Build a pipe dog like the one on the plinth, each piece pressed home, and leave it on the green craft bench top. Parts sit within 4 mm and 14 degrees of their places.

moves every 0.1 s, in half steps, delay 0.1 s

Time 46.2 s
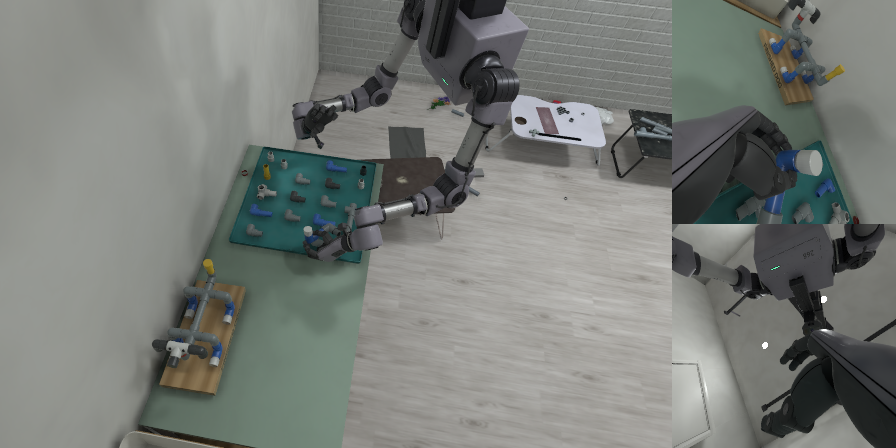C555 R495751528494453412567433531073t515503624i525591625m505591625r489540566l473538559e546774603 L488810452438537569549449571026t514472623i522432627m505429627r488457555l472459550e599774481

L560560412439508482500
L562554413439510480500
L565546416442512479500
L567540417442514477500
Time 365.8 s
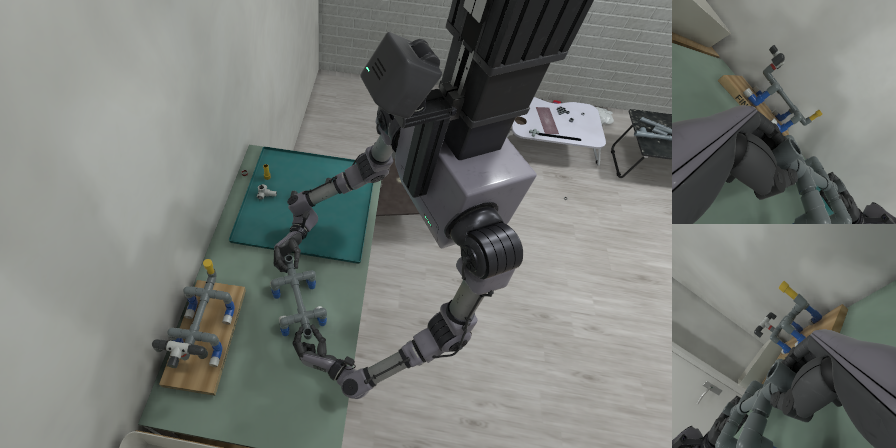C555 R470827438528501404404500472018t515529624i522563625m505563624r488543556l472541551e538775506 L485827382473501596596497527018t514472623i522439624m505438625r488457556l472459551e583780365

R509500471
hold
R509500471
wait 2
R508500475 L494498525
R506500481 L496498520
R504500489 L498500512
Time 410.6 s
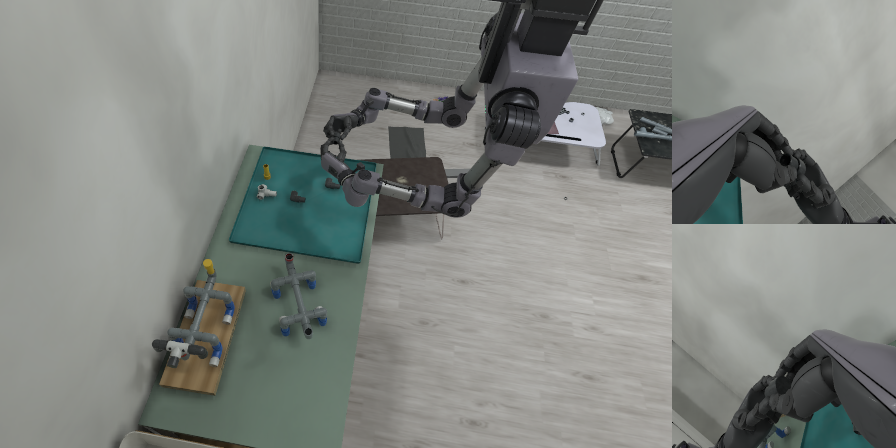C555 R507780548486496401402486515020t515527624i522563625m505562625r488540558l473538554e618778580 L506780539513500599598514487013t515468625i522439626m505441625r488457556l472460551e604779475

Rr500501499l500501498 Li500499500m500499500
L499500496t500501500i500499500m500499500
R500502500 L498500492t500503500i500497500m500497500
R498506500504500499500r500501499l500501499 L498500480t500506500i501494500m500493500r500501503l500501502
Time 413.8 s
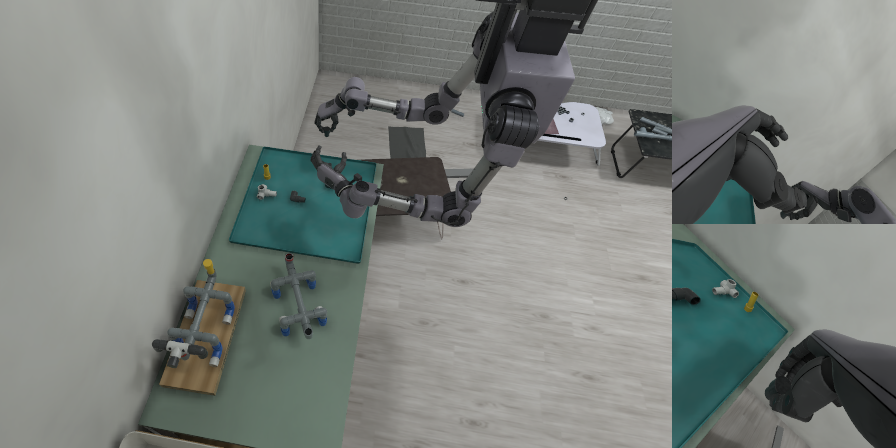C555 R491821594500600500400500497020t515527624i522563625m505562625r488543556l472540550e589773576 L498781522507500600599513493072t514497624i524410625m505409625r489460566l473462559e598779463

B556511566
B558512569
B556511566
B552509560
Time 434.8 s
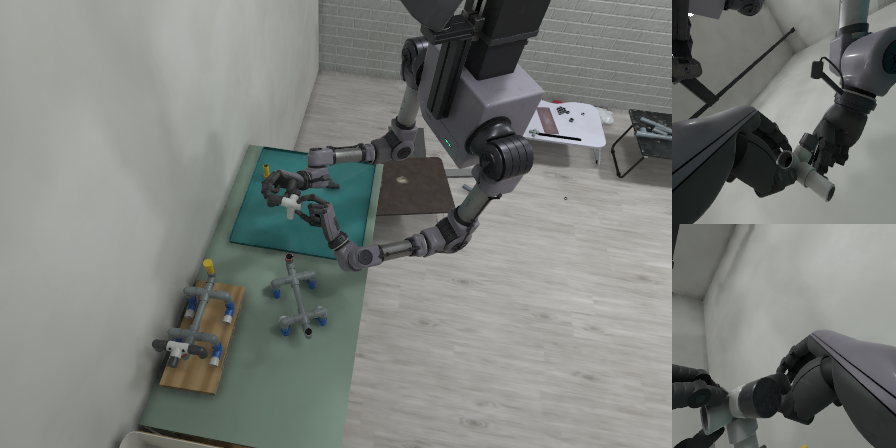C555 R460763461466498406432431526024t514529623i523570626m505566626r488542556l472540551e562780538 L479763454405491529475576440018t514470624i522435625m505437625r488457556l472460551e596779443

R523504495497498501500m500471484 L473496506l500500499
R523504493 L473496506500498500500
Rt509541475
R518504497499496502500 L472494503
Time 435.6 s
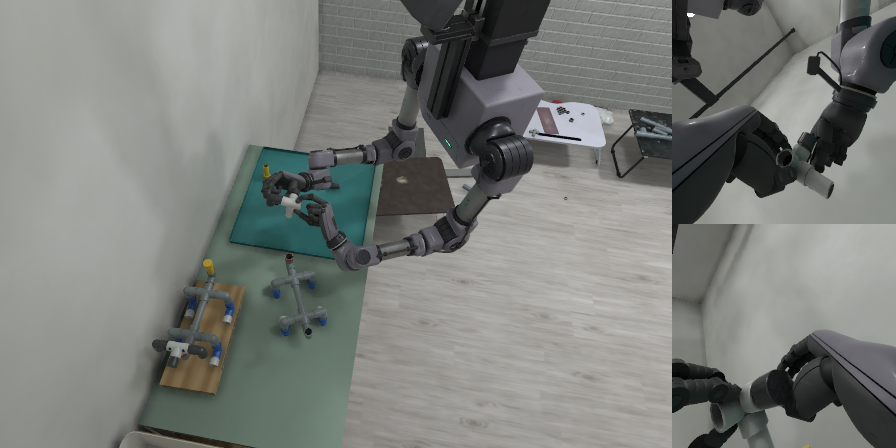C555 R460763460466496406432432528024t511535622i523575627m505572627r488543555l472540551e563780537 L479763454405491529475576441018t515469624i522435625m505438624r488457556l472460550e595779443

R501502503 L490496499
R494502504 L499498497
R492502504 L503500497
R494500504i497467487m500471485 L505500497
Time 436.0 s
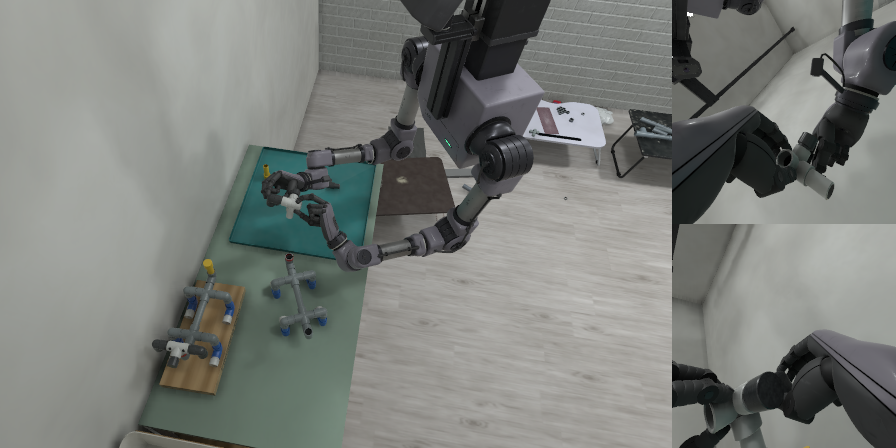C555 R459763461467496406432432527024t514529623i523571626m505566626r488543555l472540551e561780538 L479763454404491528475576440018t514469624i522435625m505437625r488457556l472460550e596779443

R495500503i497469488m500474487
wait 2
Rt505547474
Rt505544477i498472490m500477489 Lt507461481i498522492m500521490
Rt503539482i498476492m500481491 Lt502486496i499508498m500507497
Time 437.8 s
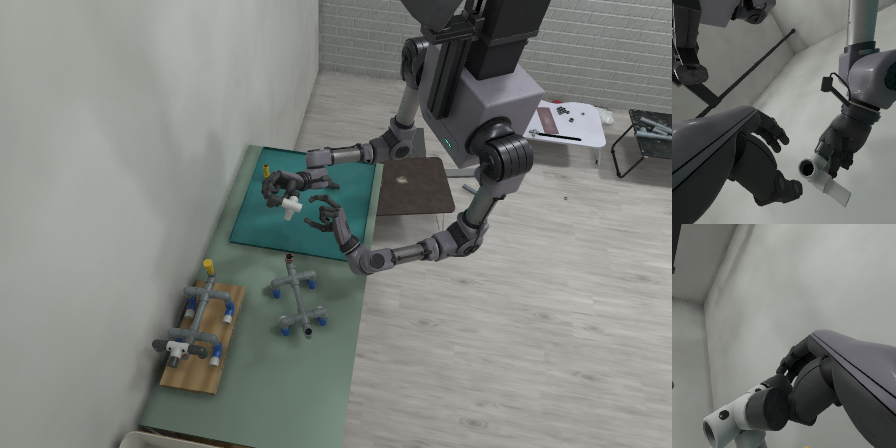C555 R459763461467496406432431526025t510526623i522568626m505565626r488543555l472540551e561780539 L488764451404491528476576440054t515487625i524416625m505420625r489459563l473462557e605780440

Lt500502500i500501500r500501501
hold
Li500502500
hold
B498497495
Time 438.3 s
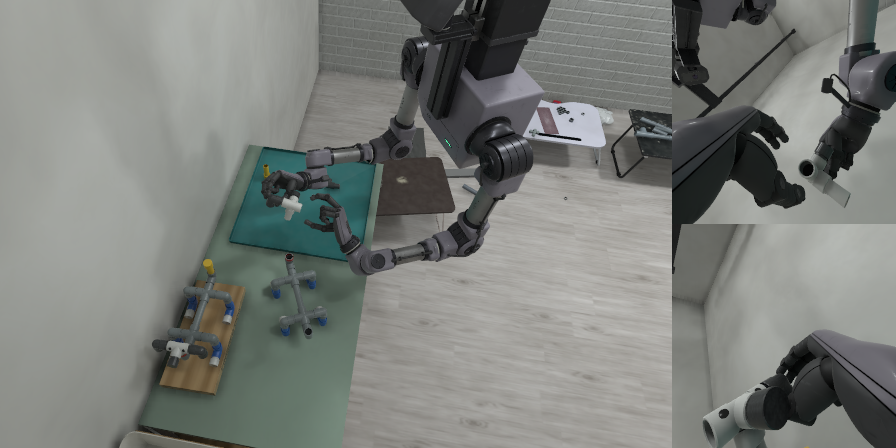C555 R459763461467496406432431526025t510526623i522568626m505565626r488543555l472540551e561780539 L488764451404491528475576440062t515492625i524414625m505415625r489460566l473462559e605780440

B496491486
R501500503 B492484474
B489479465
Rt507527490m500488495 B485473455
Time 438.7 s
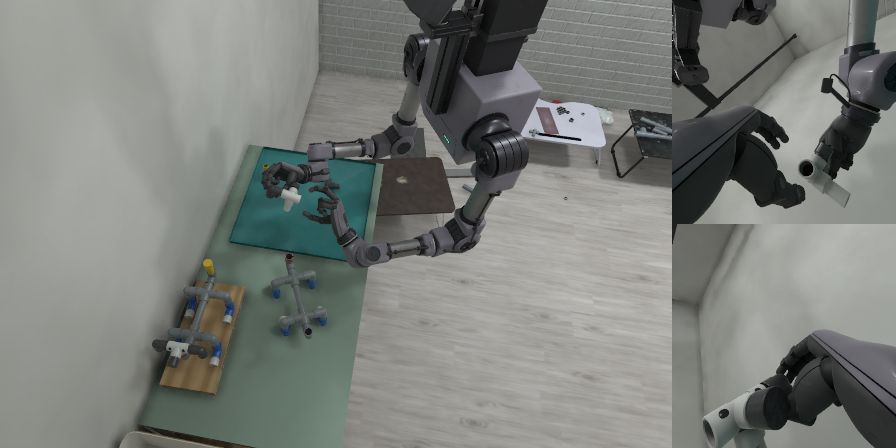C555 R458763473462496408434431530025t510526623i522568626m505565626r488543555l472540551e563780544 L487764461406491533472576441062t515492625i524414625m505415625r489460566l473462559e604780443

B482468447
B480464440
B478462434
B476458427
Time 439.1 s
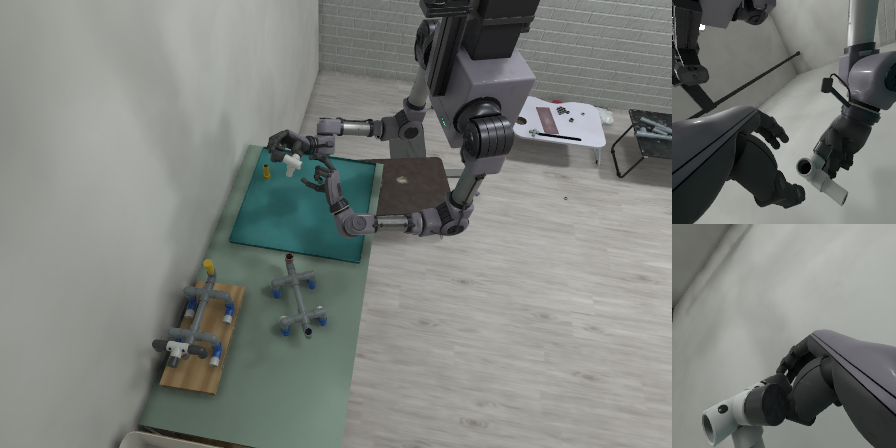C555 R459763512447496415440431540025t512527623i522569626m505565626r488543555l472540551e573780563 L485764496413491548463576447062t515492625i524414625m505415625r489460566l473462559e598780458

B474456423
B473454421
B473454421
B472453419
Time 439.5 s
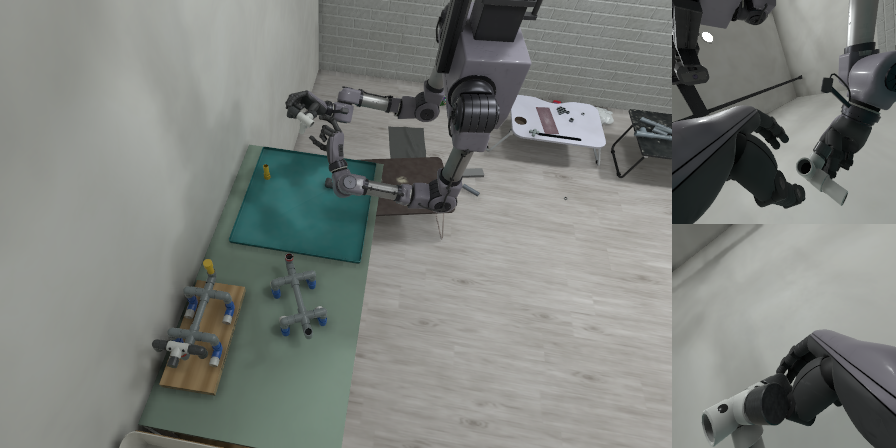C555 R471763566429496429451431553025t512527623i522569626m505565626r488543555l472540551e593780588 L493764544426491567452576457062t515492625i524414625m505415625r489460566l473462559e594780480

B473455422
B474456424
B476458429
B478461434
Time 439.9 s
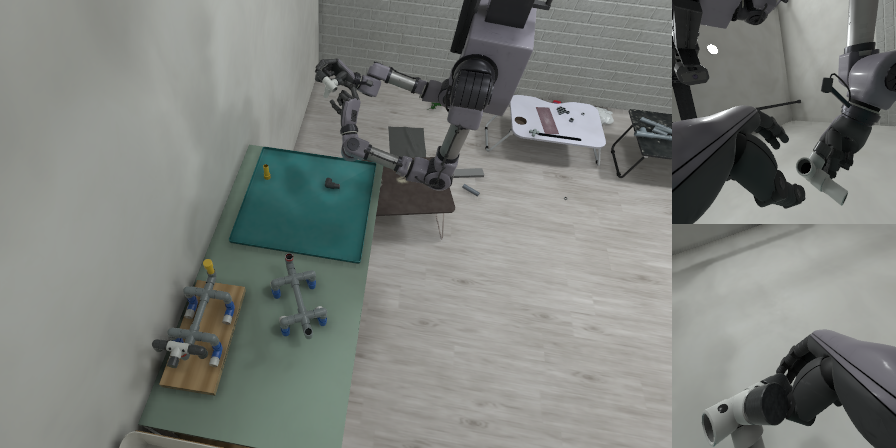C555 R499763621414497450466431564025t512527623i522569626m505565626r488543555l472540551e627780613 L514764594446491584442576471062t515492625i524414625m505415625r489460566l473462559e596780509

B480465439
B483470448
B485474456
L499500498 B489479465
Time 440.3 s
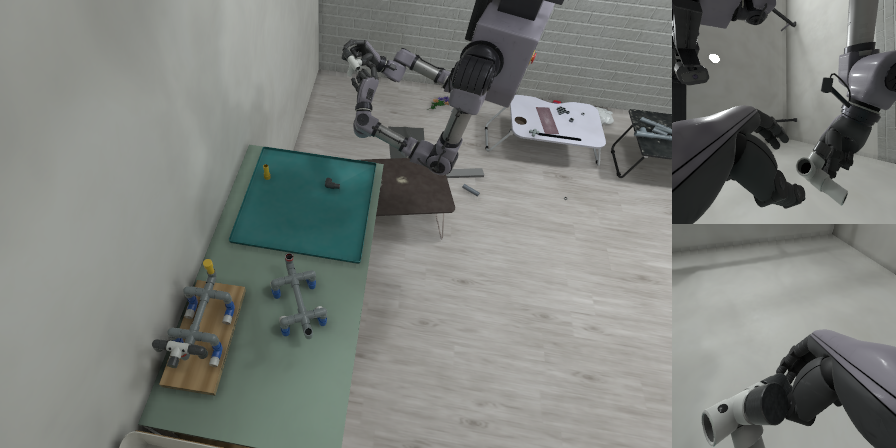C555 R521763648407496463476431568025t512527623i522569626m505565626r488543555l472540551e644780621 L532764619459491591439576480062t515492625i524414625m505415625r489460566l473462559e599780522

B493486476
Rt506527490i499486496m500489496 B496492486
hold
hold
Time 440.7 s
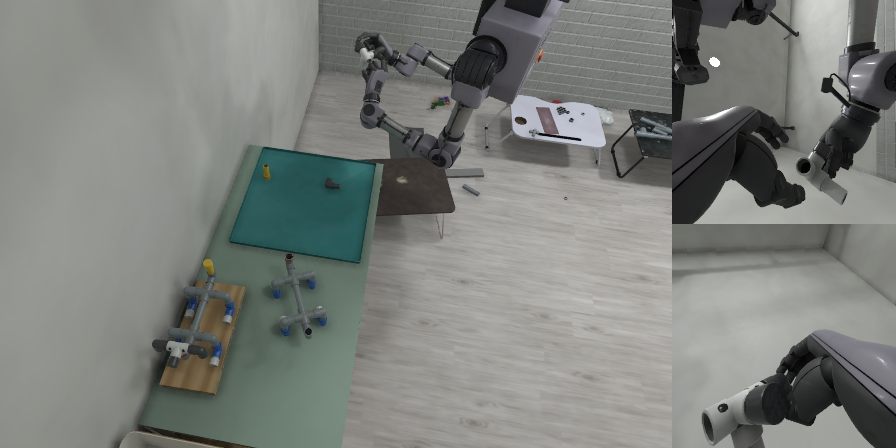C555 R531763659405497469480431570025t512527623i522569626m505565626r488543555l472540551e654780624 L541764629465491593438576484062t515492625i524414625m505415625r489460566l473462559e602780529

hold
hold
hold
hold
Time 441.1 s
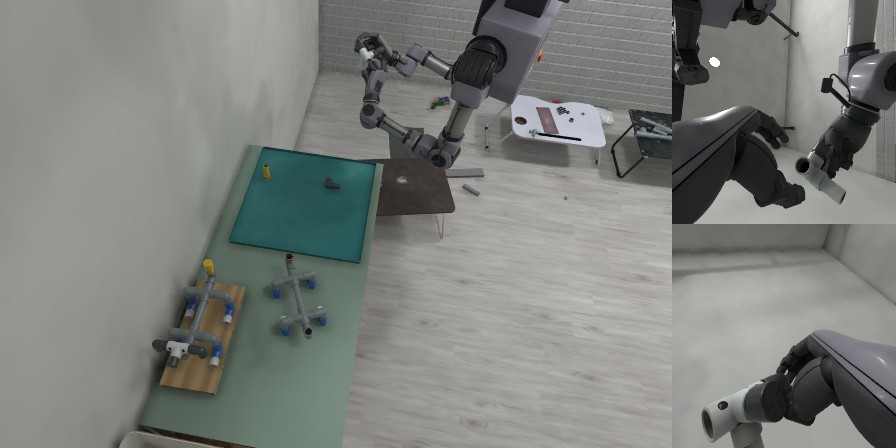C555 R531763658405496469480431570025t513527623i522570626m505565626r488543555l472540551e654780624 L541764629465491593437576483062t515492625i524414625m505415625r489460566l473462559e602780529

hold
L501504502496502498500
L504512502491506494500
Rt504528490i499486497 L507522503485512489500
L509532503476516483500
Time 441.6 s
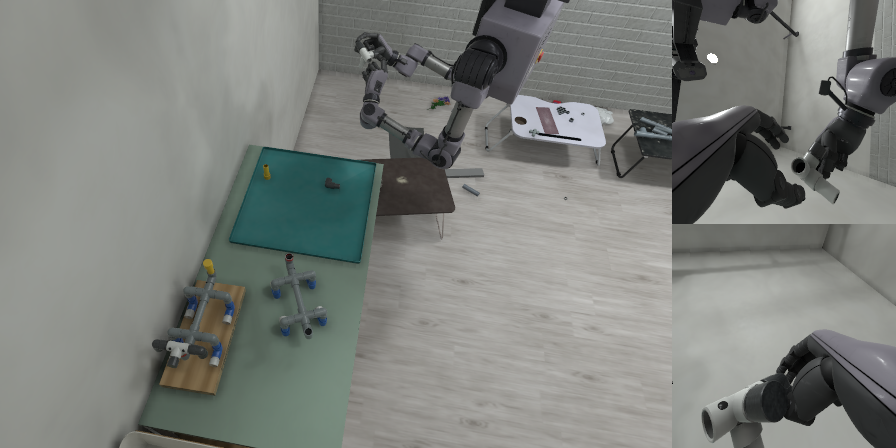C555 R531763658405496469480431570025t513527623i522570626m505565626r488543555l472540551e654780624 L541766629467496594439577482062t515492625i524414625m505415625r489460566l473462559e602780529

L509542503467518477500
L507550500459518470500
L501552494456516465500
L496554488451512461500
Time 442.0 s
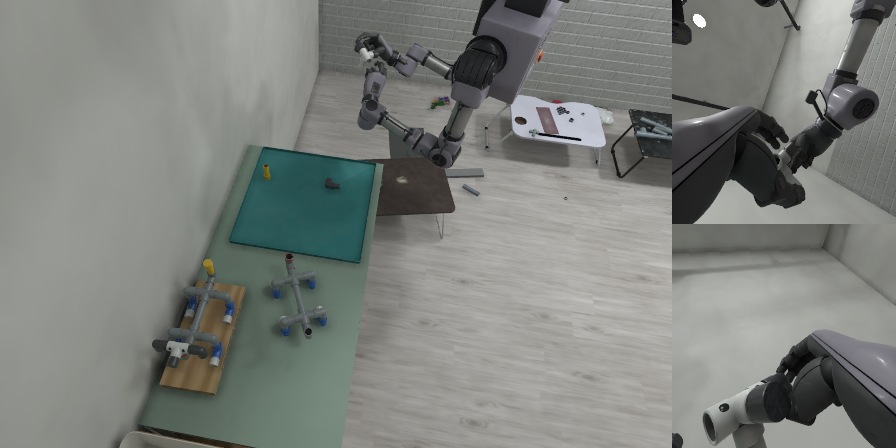C555 R531763658405496469480431570025t511528623i522570626m505566627r488543555l472540551e654780624 L544778629485530594454582466062t515492625i524414625m505415625r489460566l473462559e603780530

L493552483450504459500
L488548479451498458500
L484542474453492457500
L479538470456486458500
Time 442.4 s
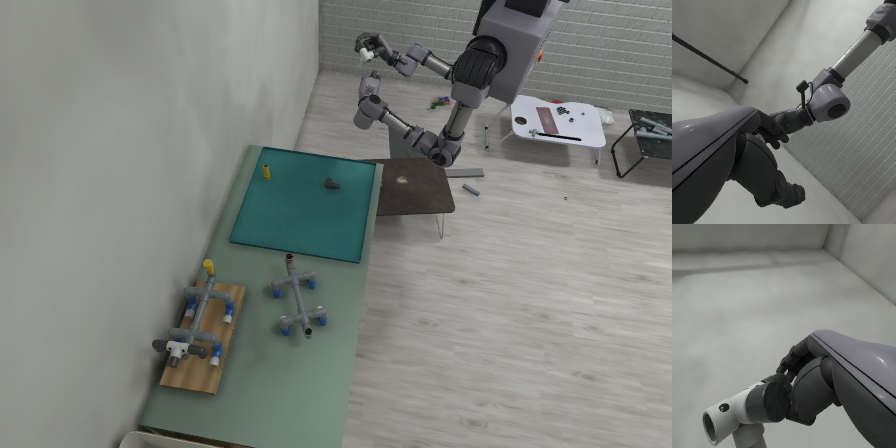C555 R531763658405496469480431570025t511528623i522570626m505566627r488543555l472540551e654780624 L542789625498560580475577442062t515492625i524414625m505415625r489460566l473462559e603780531

L474540467456478458500
L472544463457474459500
L471548462460470460500
L469554458461466461500
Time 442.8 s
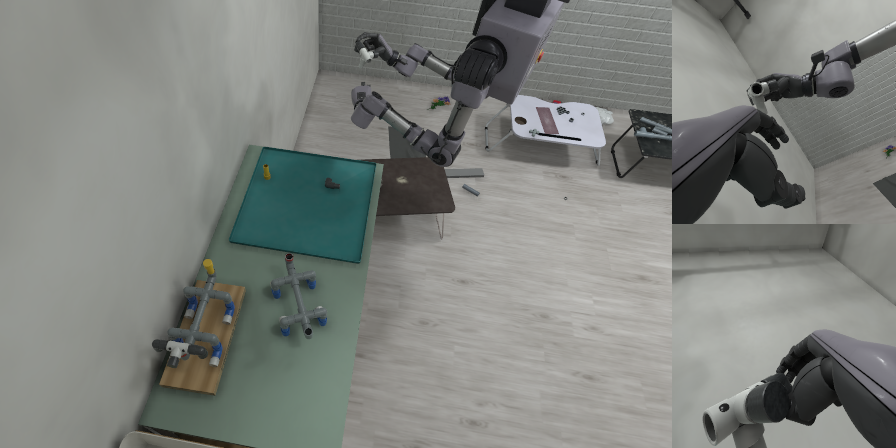C555 R531763658405496469480431570025t511528623i522570626m505566627r488543555l472540551e654780624 L537799617510581558509557418062t515492625i524414625m505415625r489460566l473462559e603780532

L468560454463464465500
L467564450463462467500
L468562447464460469500
L467560445465456471500
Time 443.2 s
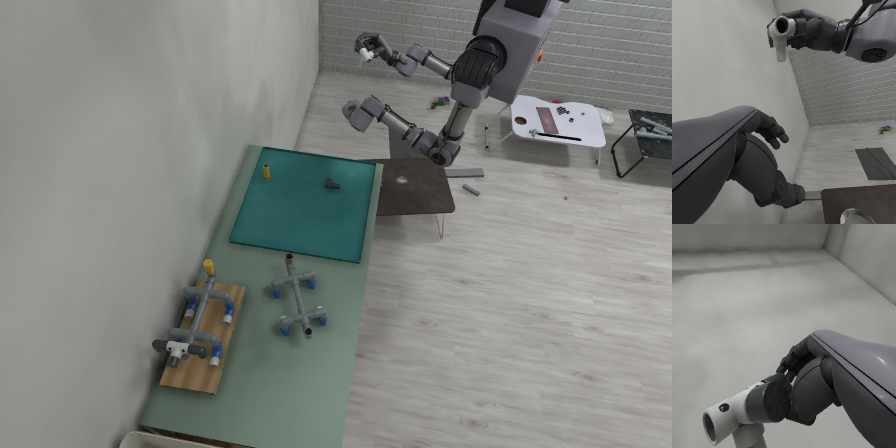C555 R531763658405496469480431570025t511528623i522570626m505566627r488543555l472540551e654780624 L530814604521591536548522415062t515492625i524414625m505415625r489460566l473462559e602780531

L466558441466454472500
L468552440467452477500
L467548435466448480500
L467544435469448483500
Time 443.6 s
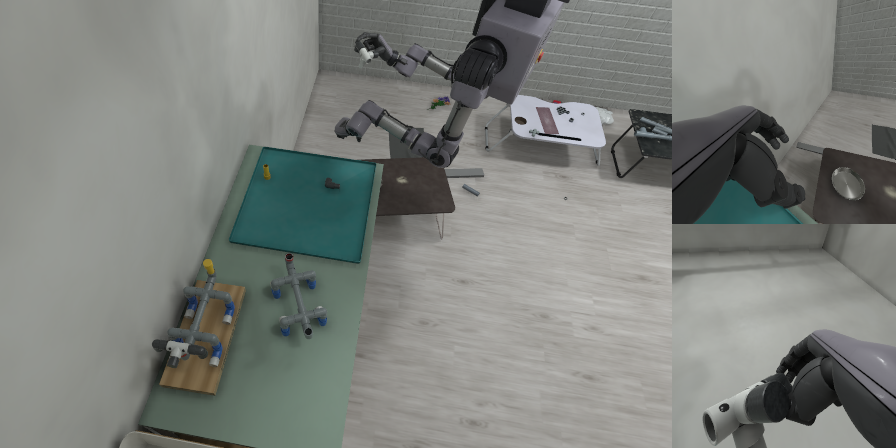C555 R531763658405496469480431570025t511528623i522570626m505566627r488543555l472540551e654780624 L524824592528593524573495432062t515492625i524414625m505415625r489460566l473462559e601780530

L465540432470446489500
L465534432473444492500
L466530431472442495500
L465524429473442499500
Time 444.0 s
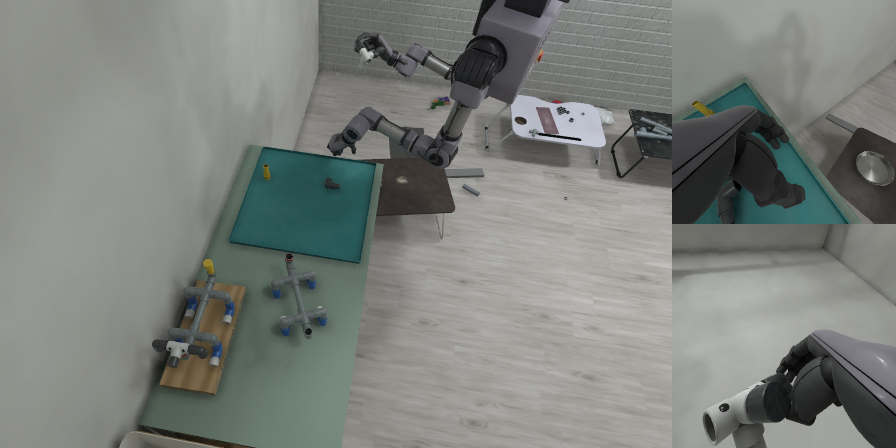C555 R531763658405496469480431570025t511528623i522570626m505566627r488543555l472540551e654780624 L515833575528595515594476476062t515492625i524414625m505415625r489460566l473462559e600780530

L464516427475442506500
L464512427476442512500
L464506430477444516500
L467500435479448519500
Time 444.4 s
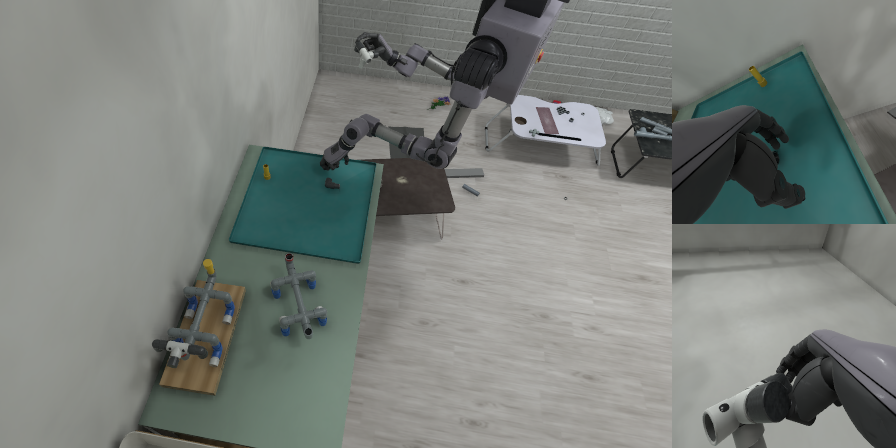C555 R531763658405496469480431570025t511528623i522570626m505566627r488543555l472540551e654780624 L508835561518598510597481516062t515492625i524414625m505415625r489460566l473462559e599780529

L471494447484456519500
L477494457487466519500
Rt506527489m500488496 L483494473490476514500
L491496484494486509500
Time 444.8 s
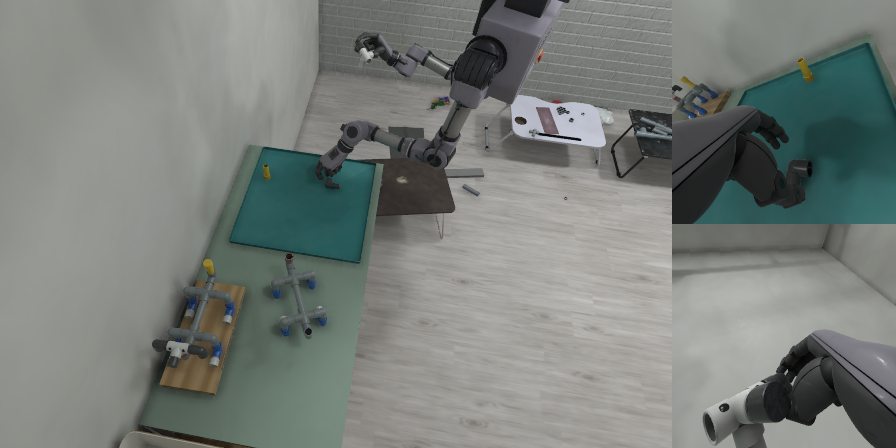C555 R531763658405496469480431570025t512528623i522570626m505566627r488543555l472540551e654780624 L502834550503600502589497545062t515492625i524414625m505415625r489460566l473462559e598780529

L495498493
hold
hold
hold
Rt505524491m500489496 L500508500t500498500i500503500m500504500
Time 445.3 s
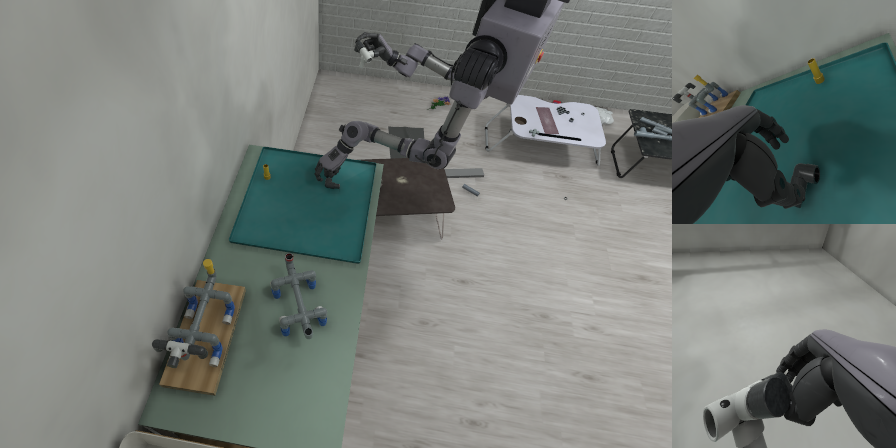C555 R531763658405496469480431570025t512528622i523571627m505566627r488543555l472540551e654780624 L501834549500600500587500549062t515492625i524414625m505415625r489460566l473462559e598780529

Rt505522493i499486497 L499516498t500496500i500505500m500505500
Ri499487497m500490497 L499530498m500505500
Rt504520494 L499540498t500496500i500505500m500505500
L502546499t500496500i500505500m500505500
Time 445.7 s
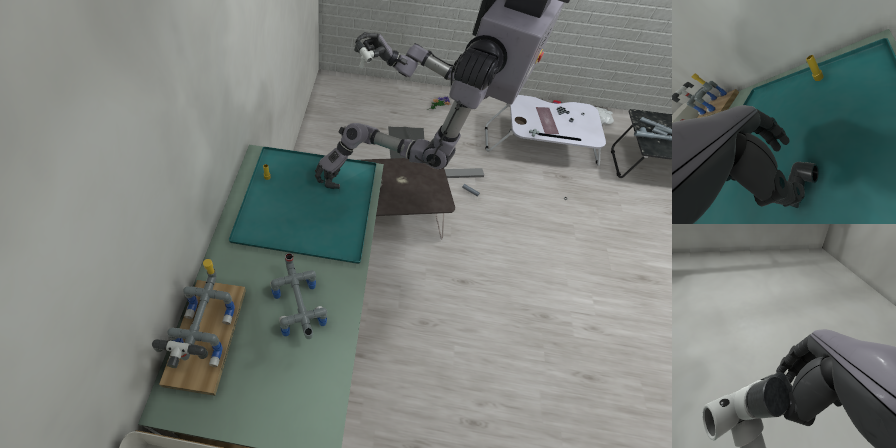C555 R531763658405496469480431570026t513528623i523571627m505566627r488543555l472540551e654780624 L501838548500600500587500549054t515488625i524419625m505420625r489460566l473462559e597780529

Rt504520494m500491497 L502544499i500505500m500505500
Rt504520494i500488497 L502534499t500496500i500505500m500505500
Rt504519494 L500522500t500496500i500505500m500505500
Lt500496500i500505500m500505500
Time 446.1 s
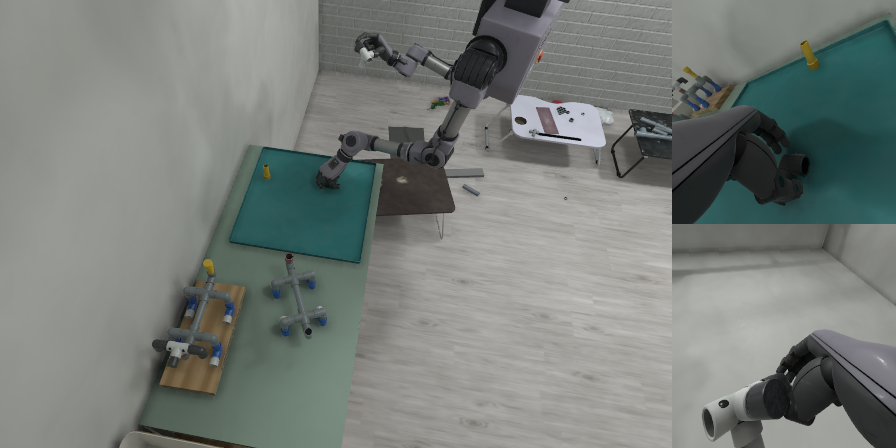C555 R531763658405496469480431570026t513527623i523570627m505566627r488543555l472540551e654780624 L501846548500600500587500549045t515485625i523424625m505425625r489460566l473462559e596780529

Ri500489497 Lt500495500i500505500m500505500
L500500500t500495500i500505500m500505500
Lt500495500i500505500m500505500
Lt500495500i500505500m500505500
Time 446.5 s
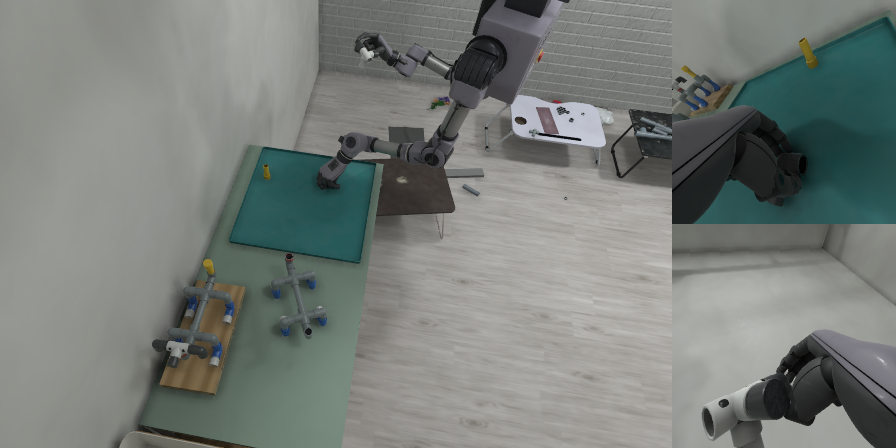C555 R531763658405496469480431570026t513527623i523570626m505566627r488543555l472540551e654780624 L501847548500600500587500549034t515480625i523430625m505431625r489460566l473462559e596780529

Lt500500499i500505500m500500499
Li500505500m500500499
L500500500t500496499i500501500m500503499
L500494500t500487498i500503499m500506499r500500499l500500499
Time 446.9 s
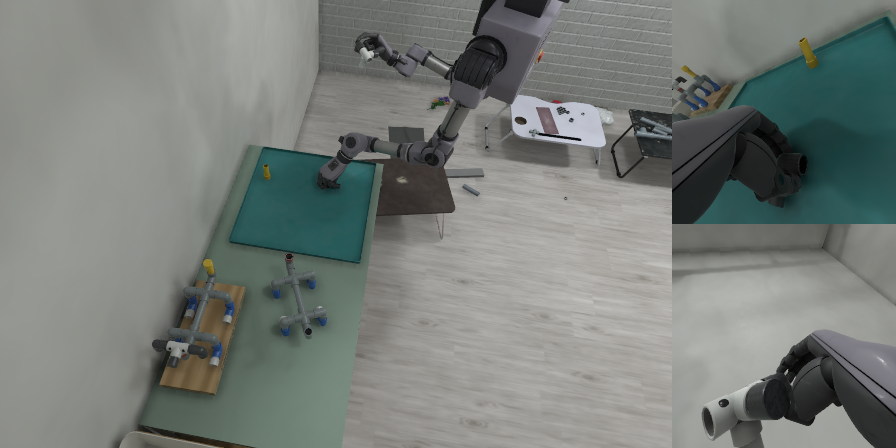C555 R531763658405496469480431570026t513527623i523570626m505566627r488543555l472540551e654780624 L501847548500600500587500549031t515480624i522436626m505432625r489460566l473462559e596780529

Rt503519494 L500484500t501481497i500505498m500509498r500500497l500500497
L499464498i500507498
L497446500m500510497r500500497
L498434501m500510496r500500497l500500498
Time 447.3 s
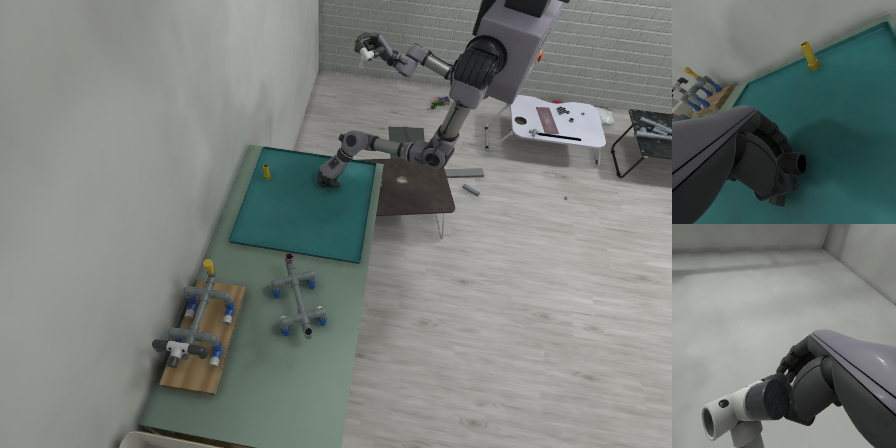C555 R531763658405496469480431570026t513527623i523570626m505566627r488543555l472540551e654780624 L501842548500600500587500549027t515476624i522435625m505432626r489460563l473462556e597780528

L500434500t501484496l500500498
L501450502t501483496i499508498m500511496r500500497l500500498
L502470499t502481495i499509497m500511496r500499497l500499498
L500484500t502480495l500499498
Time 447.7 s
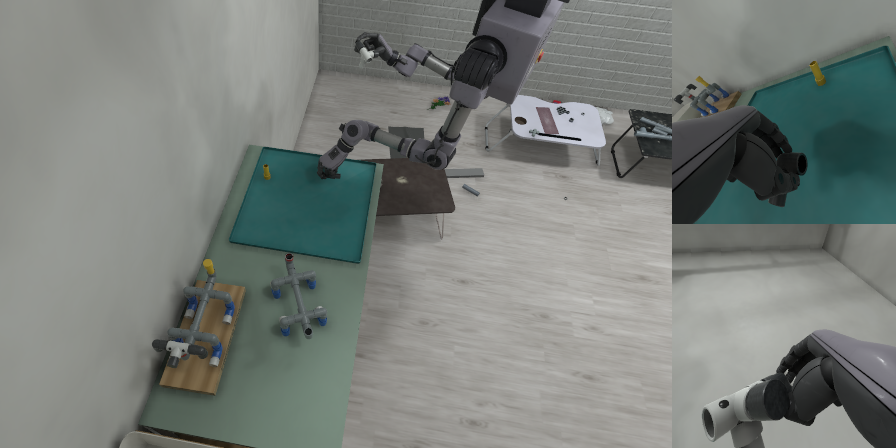C555 R531763658405496469480431570026t513527623i523570626m505566627r488543555l472540551e654780624 L501831548500600500587500549027t515477625i522436625m505433626r489460560l473462554e598780528

Lr500499498l500499498
Lt502479494m500512495r500499498l500499498
hold
Lr500499499l500499499
hold
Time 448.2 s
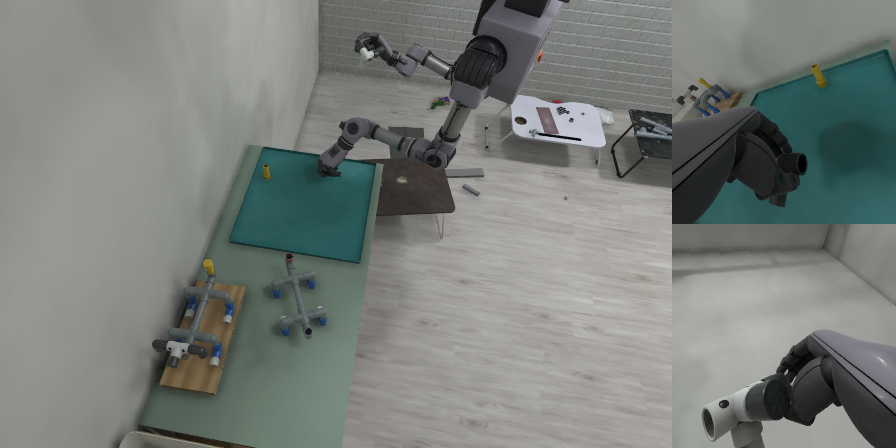C555 R531763658405496469480431570026t513527623i523570626m505566627r488543555l472540551e654780624 L501829548500600500587500549027t515476624i522436625m505433625r488458556l472460551e598780528

hold
R497500500 L497498500
hold
Rt502519495i500489498
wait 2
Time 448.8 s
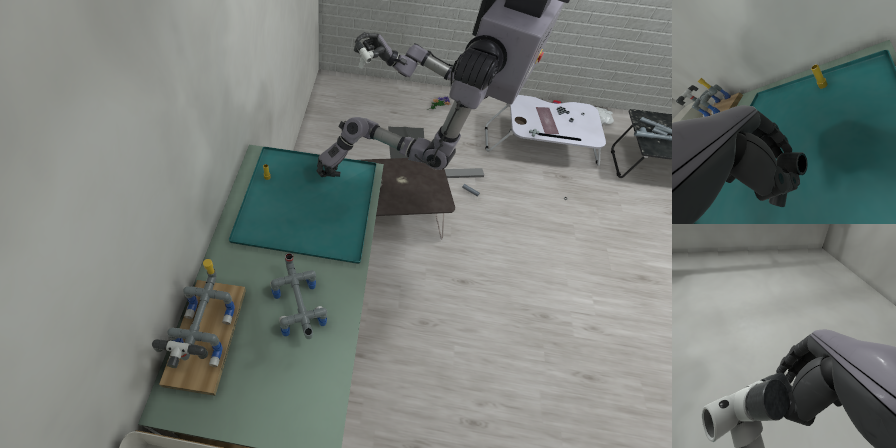C555 R531763658405496469480431570026t512527623i523570626m505566627r488543555l472540551e654780624 L501828548500600500587500549027t515476624i522436625m505433625r488458556l472460551e598780528

L500500500
hold
hold
B500502500
B499503500
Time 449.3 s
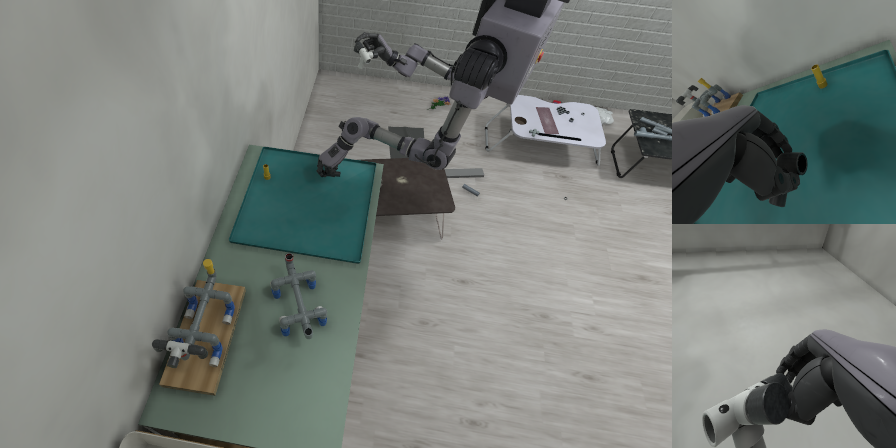C555 R531763658405496469480431570026t511527623i522570626m505566627r488543555l472540551e654780624 L501828548500600500587500549027t515476624i522436625m505433625r488458556l472460551e598780528

B499505500
B499506500
B498507500
B498508500
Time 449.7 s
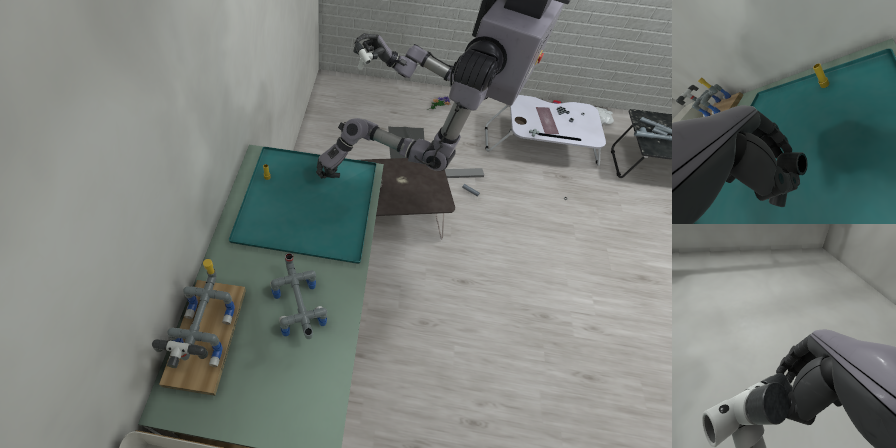C555 R530763656405496469480431570026t511527623i522570626m505566627r488543555l472540551e653780622 L500829546500600500587500549027t515476624i522436625m505433625r488458556l472460551e597780526

B498509500
B498510500
B498510500
B498510500
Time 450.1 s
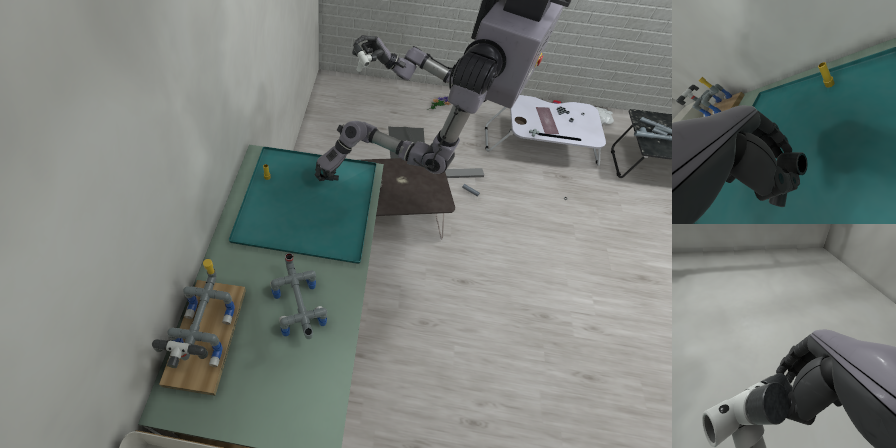C555 R528763652405496469480431570026t511527623i522570626m505566627r488543555l472540551e652780617 L498828542500600500587500549027t515476624i522436625m505433625r488458556l472460551e595780521

B498510500
Rt505519494 B498510500
L500500500 B498509500
B498508500
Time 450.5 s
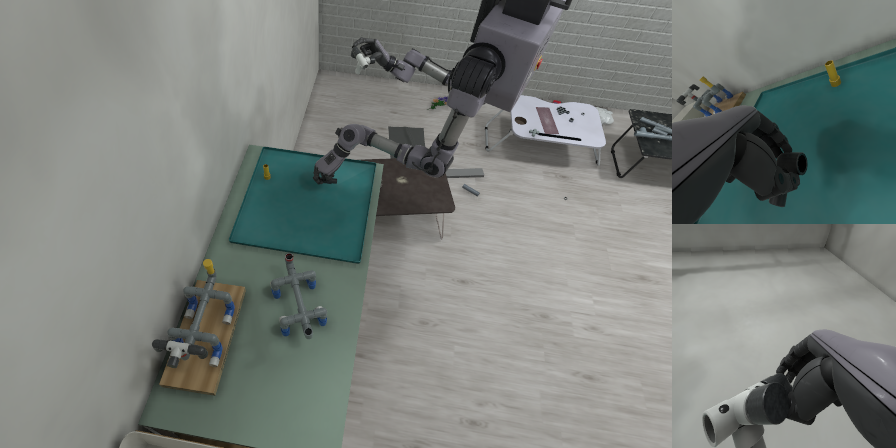C555 R527763648405496469480431570026t512527623i522570626m505566627r488543555l472540551e650780613 L497828538500600500587500549027t515476624i522436625m505433625r488458556l472460551e594780517

B498506500
B499505500
B499504500
hold
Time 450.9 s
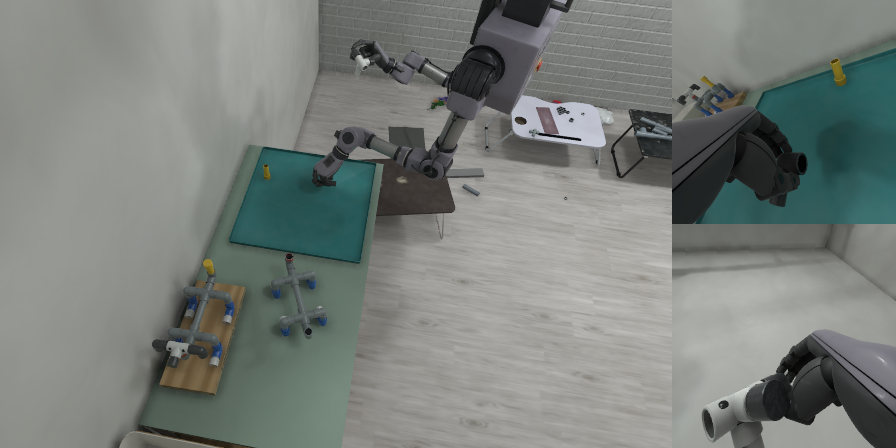C555 R526763645405496469480431570026t513527623i523570627m505566627r488543555l472540551e649780611 L496829535500600500587500549027t515476624i522436625m505433625r488458556l472460551e593780515

hold
B500501500
B499503500
B499504500
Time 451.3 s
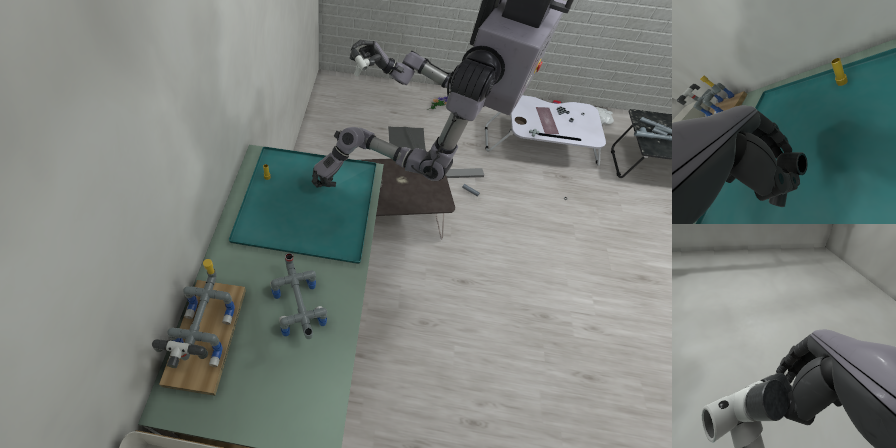C555 R526763645405496469480431570026t513527623i523570627m505566627r488543555l472540551e649780611 L496829535500600500587500549027t515476624i522436625m505433625r488458556l472460551e593780515

B499505500
B499507500
Lt501480495m500513495r500499499 B498508500
B498509500
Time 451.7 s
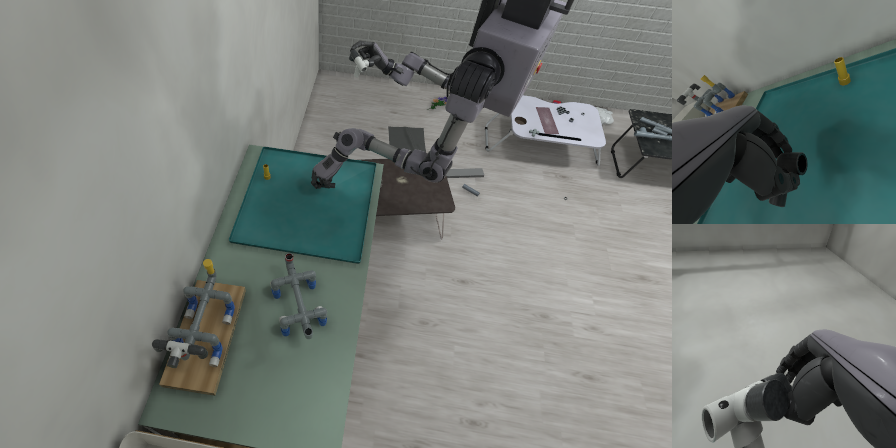C555 R525763643405496469480431570026t513527623i523570627m505566627r488543555l472540551e649780609 L495829533500600500587500549027t515476624i522436625m505433625r488458556l472460551e592780513

B498509500
B498510500
B498510500
B497510500
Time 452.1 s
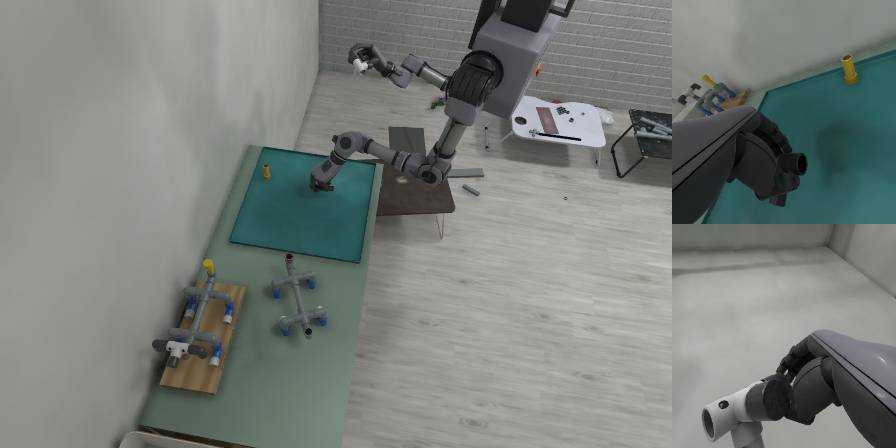C555 R524763639405496469480431570026t513527623i523570627m505566627r488543555l472540551e647780605 L494829529500600500587500549027t515476624i522436625m505433625r488457555l472460551e591780509

B497510500
B498509500
B499508500
B499507500
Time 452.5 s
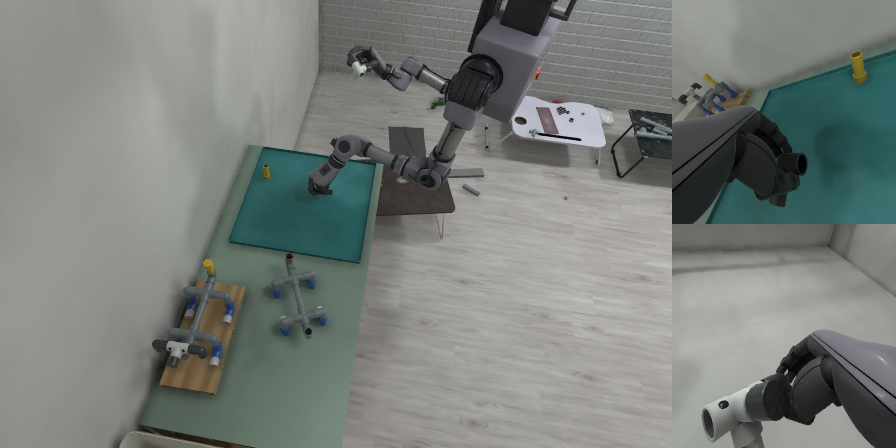C555 R522763634405496469480431570026t513527623i523570627m505566627r488543555l472540551e646780600 L492829524500600500587500549027t515476624i522436625m505433625r488457555l472460551e589780504

B498506500
B498505501
hold
B500502500
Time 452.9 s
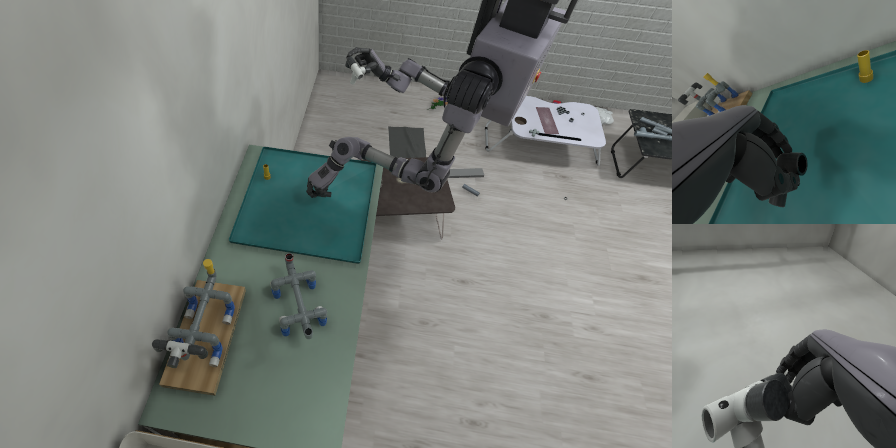C555 R522763632405496469480431570026t513527623i523570627m505566627r488543555l472540551e645780598 L492829522500600500587500549027t515476624i522436625m505433625r488457555l472460551e589780502

hold
Rt502519494i500489497 B500502500
B499503500
B499505500
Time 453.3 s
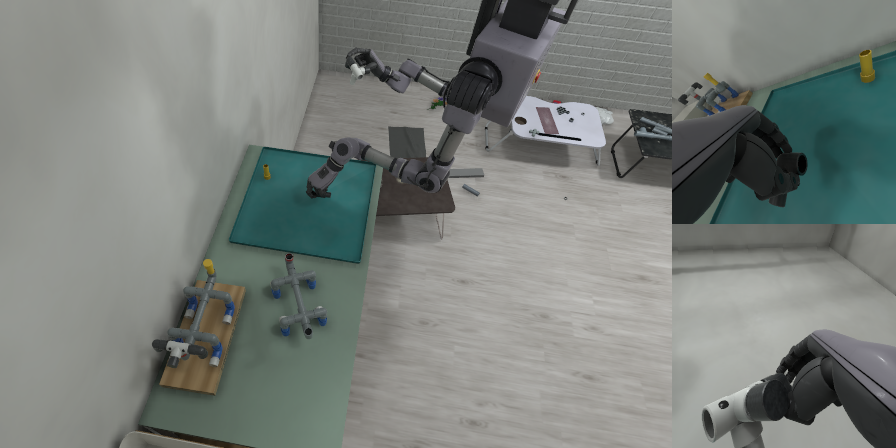C555 R521763632405496469480431570026t512527623i523570627m505566627r488543555l472540551e645780597 L491829521500600500587500549027t515476624i522436625m505433625r488457555l472460551e588780501

B499506500
B498507500
B498508500
B498509500
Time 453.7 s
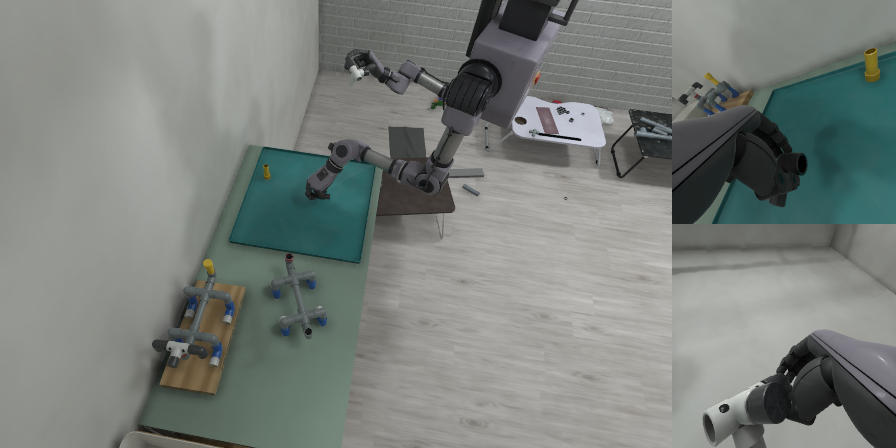C555 R520763629405496469480431570026t511527623i522570626m505566627r488543555l472540551e644780595 L490828519500600500587500549027t515476624i522436625m505433625r488457555l472460551e588780499

B498510500
Lt502480495m500514494 B498510500
B498510500
B498510500
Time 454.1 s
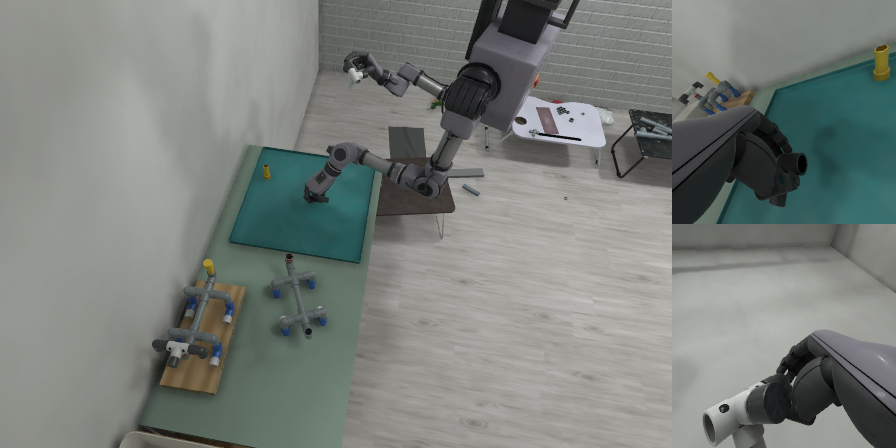C555 R519763625405496469480431570026t511527623i522570626m505566627r488543555l472540551e642780590 L489829514500600500587500549027t515477625i522436625m505433625r488457555l472460551e586780494

B498509500
B498509500
B498508500
B498507500
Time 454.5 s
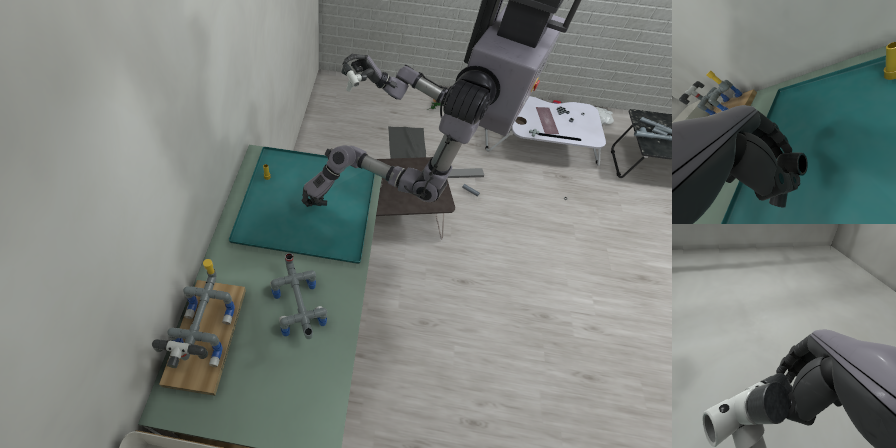C555 R518763621405496469480431570026t511527623i522570626m505566627r488543555l472540551e641780587 L488829511500600500587500549027t516477625i522436625m505434625r488457555l472460551e585780491

Rt505519494 B499505500
B499504500
hold
hold
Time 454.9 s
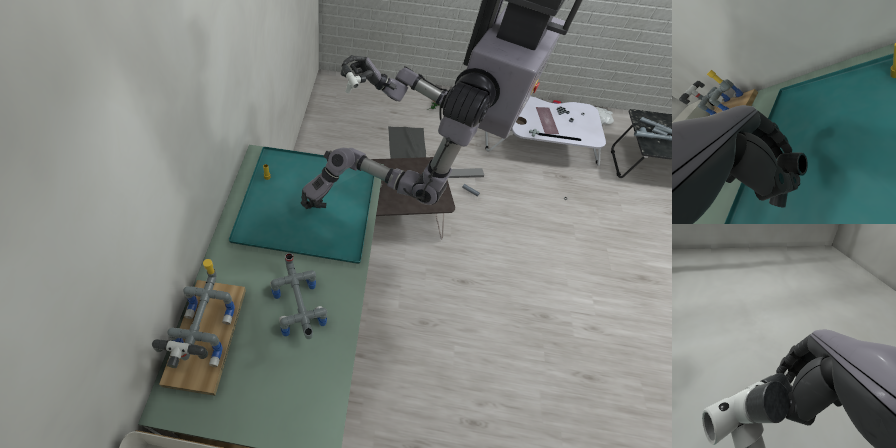C555 R517763619405496469480431570026t512527623i523570626m505566627r488543555l472540551e640780585 L487829509500600500587500549027t516477625i522436625m505434625r488457555l472460551e584780489

B500501500
B500502500
B499504500
B498506500
